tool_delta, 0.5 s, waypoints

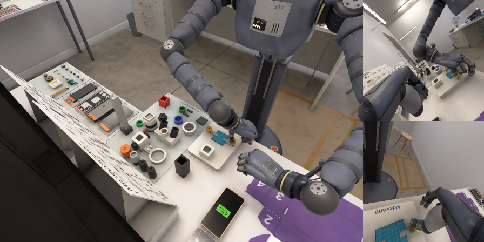R 199 709 510, 0 100 1, 100 -1 9, 41, tips 27 16 125, 24 72 125, 6 72 125, -10 40 66, -21 39 59. L 167 606 338, -33 87 38, 57 50 -65, 0, tips 21 -44 80, 18 -47 124, 6 -44 74, -10 -40 66, -22 -39 60. Base. Camera 754, -4 75 66, 100 5 0

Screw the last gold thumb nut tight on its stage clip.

R487483500500498500486t480514498i500500500m500500500l500499501 L499502500500500500500t501499501i500499501m500500500r500500500l500500501 B500500500
